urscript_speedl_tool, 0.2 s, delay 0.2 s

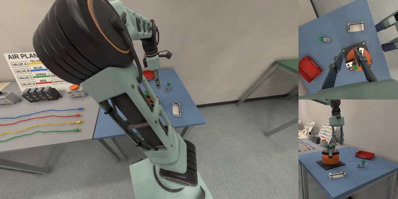R 53 385 489, 22 98 1, 5 0 -100, 44. Base. Camera 1390, 0 74 68, 100 0 0

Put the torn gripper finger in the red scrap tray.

speedl(in_tool([-0.038, 0.084, -0.013, -0.19, 0.13, 0.63]), a=5)
rq_move(174)
set_base([0.000, 0.000, 0.00])
